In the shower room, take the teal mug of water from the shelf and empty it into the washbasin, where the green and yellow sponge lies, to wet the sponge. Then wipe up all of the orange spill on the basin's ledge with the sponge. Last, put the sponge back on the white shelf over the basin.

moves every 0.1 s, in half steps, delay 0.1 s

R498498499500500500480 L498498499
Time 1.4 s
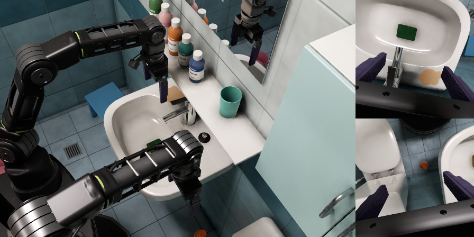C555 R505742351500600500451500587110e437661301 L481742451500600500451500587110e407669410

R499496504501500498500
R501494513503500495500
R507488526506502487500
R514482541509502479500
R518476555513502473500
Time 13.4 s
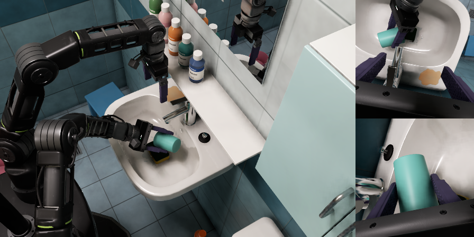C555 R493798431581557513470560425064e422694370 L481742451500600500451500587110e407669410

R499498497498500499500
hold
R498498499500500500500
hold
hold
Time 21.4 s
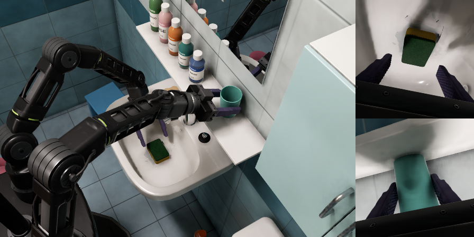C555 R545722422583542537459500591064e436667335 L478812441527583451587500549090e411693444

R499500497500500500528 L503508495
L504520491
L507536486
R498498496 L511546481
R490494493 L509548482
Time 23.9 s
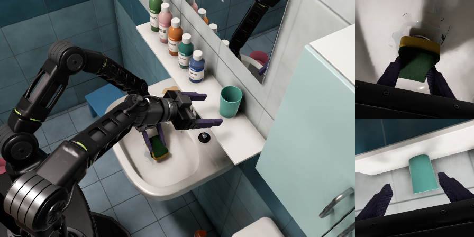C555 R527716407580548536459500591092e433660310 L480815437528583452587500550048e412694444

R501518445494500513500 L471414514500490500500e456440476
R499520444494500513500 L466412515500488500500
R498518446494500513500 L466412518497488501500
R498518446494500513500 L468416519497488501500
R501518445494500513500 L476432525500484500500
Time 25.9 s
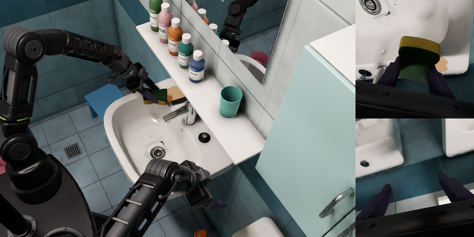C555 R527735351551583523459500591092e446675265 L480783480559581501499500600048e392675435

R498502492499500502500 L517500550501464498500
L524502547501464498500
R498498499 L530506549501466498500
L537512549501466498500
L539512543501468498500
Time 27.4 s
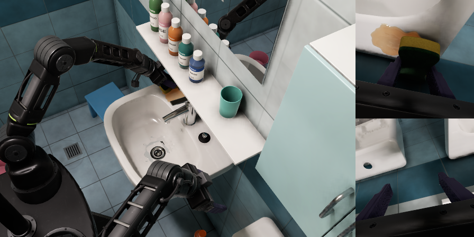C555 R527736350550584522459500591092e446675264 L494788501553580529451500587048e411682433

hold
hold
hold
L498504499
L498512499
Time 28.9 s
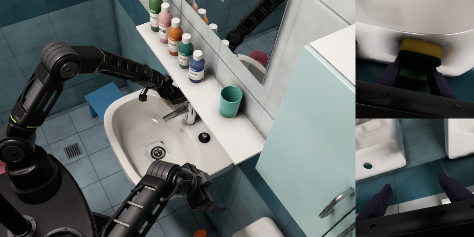C555 R527736350550584522459500591092e446675265 L503792485553580530451499587048e417682425

L495504475
L479502503
L467504528
L462504549
L462502561e482508534
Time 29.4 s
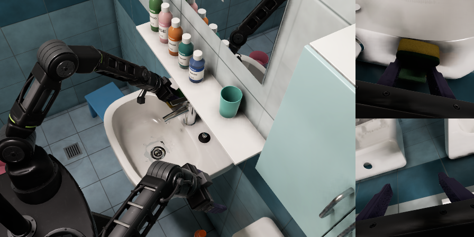C555 R527736350550584522459500591092e446675265 L498792489553580530451500587048e413681429

Re506502499 L461502563e483510529
L460498560
L457490558
L452474554
L452460547
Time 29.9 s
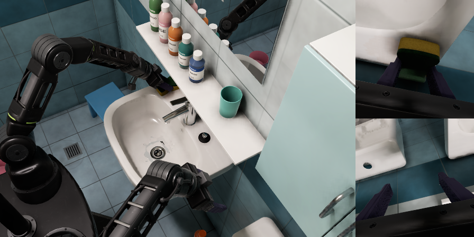C555 R527736351550584522459500591092e447676264 L488790503552580529451500587048e407682435

L461460534
L474472521
L486486510
hold
L498496499
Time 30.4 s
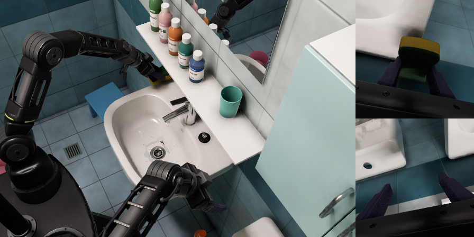C555 R527736350550584522459500591092e447676264 L482784509552580529451500587048e403680435

hold
hold
hold
L493492493
L486486481
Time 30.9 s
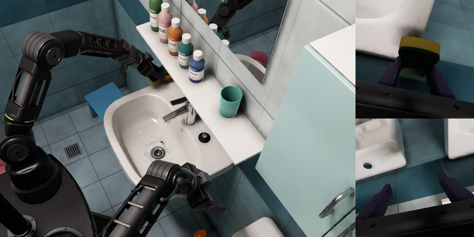C555 R527736350550584522459500591092e447676264 L481783507552580529451500587048e402679435

L475474466
L465462452
L456452439
L452446432
L456448432
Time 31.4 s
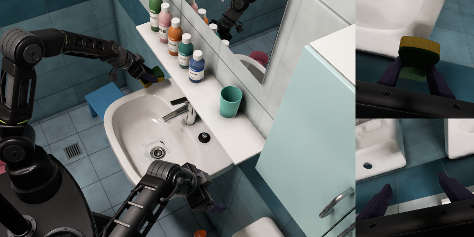C555 R527736350550584522459500591092e447675264 L472772494553579530451500587048e388668425

L463454437
L476458443499502502500e429484477
L490462450e430498497
L496466456499502502500e430510515
L500466457
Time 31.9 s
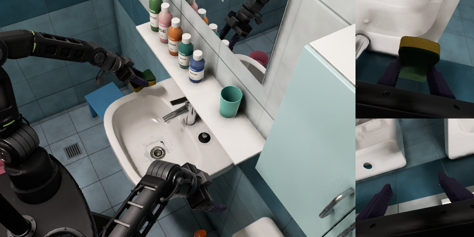C555 R527736350550584522459500591092e447675264 L467761479553580528453500588048e368665421

L513452448500502500500
L527440434500504500500
L534434427500506500500
L536432425500506500500
L538434425500506500500
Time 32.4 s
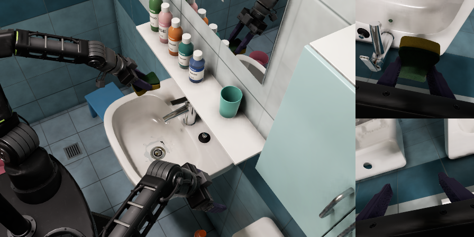C555 R527736350550584522459500591092e447675264 L475744460554580526456500590048e359668423

L538434425500508500500
L538434425500508500500
L538436425500506500500
L539442423500506500500
L543450421500506500500
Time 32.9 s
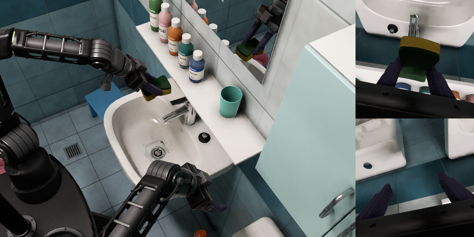C555 R527736350550584522459500591092e447675264 L486727439555580523462499592048e363666420

L547462419498508499500
L551474416498508499500
L552482415500508500500
L554488411500508500500
L556492412501508498500
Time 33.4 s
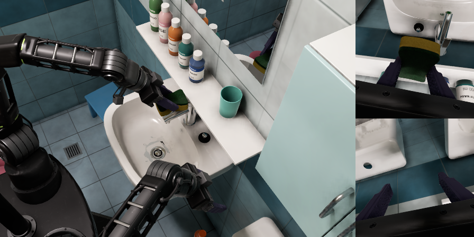C555 R527736350550584522459500591092e447675264 L500722418556580519468500595048e377662410

L556492412499508497500
L557492415498508499500e556498448
L558494421500506500500
L561496435501506498500
L565498457
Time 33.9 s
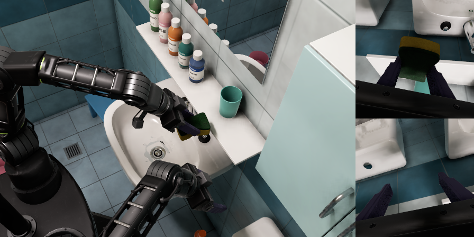C555 R527736350550584522459500591092e447675264 L519721394557580516474499597048e394662396

L572502483499504497500
L575504502
L577506515
L576508519
L565510522
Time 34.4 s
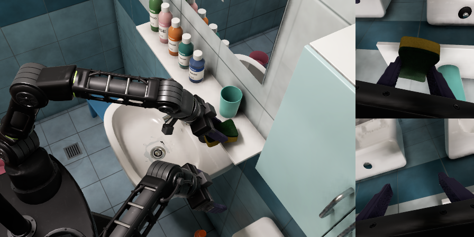C555 R527736350550584522459500591092e447675264 L538723395558580515475499597048e414670391

L553512518
L536516514
L521516509
L509512504
L502506504
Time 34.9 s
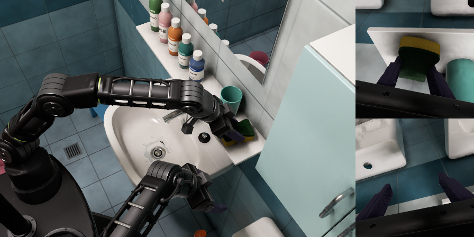C555 R527736350550584522459500591092e447675264 L548727397558580515476500597048e424677391

hold
hold
hold
hold
hold
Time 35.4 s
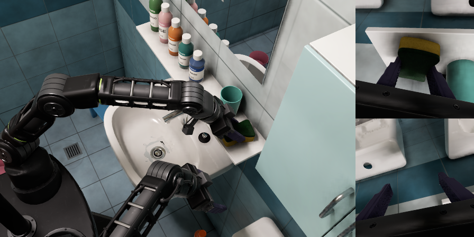C555 R527736350550584522459500591092e447675264 L548728398558580515476500597048e424677391

L498498503
hold
hold
hold
L497498501500500500529
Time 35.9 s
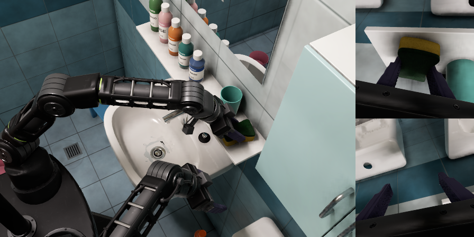C555 R527736350550584522459500591092e447675264 L548728398558580515476500597048e424677391

hold
hold
hold
hold
hold
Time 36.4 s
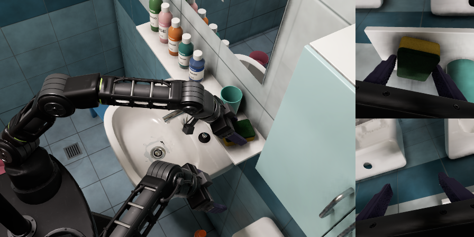C555 R527736350550584522459500591092e447675264 L548728398558580515476500597077e424677391

L493496500
L488488499
L482478498
L472466496
L458460494
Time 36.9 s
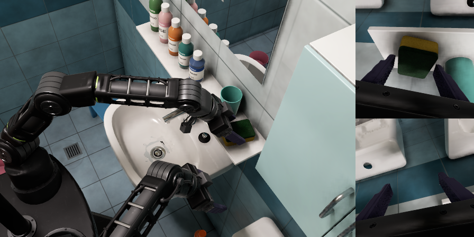C555 R527736350550584522459500591092e447675264 L545724397558580515476500597077e420674391

L444460494
L433468496
L422476498
L416484499
L421490500
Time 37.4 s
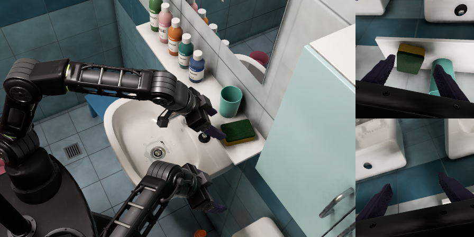C555 R527736350550584522459500591092e447675264 L524716396559579515476500597077e402664395

L434492502
L454494501
L473496501
hold
L496498499
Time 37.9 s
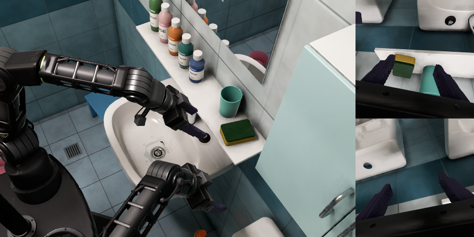C555 R527736350550584522459500591092e447675264 L516715396559580515476500597077e392662398

hold
hold
hold
hold
hold
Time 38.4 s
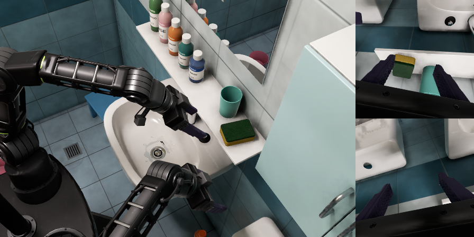C555 R527736350550584522459500591092e447675264 L516715396558580515476500597077e392662398

hold
hold
hold
hold
hold
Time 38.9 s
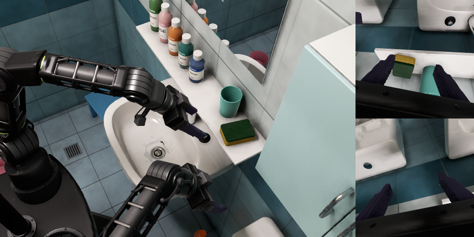C555 R527736350550584522459500591092e447675264 L516715396558580515476500597077e392662398

hold
hold
hold
hold
hold
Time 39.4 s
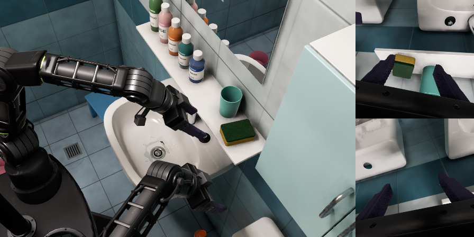C555 R527736350550584522459500591092e447675264 L516715396558580515476500597077e392662398

done
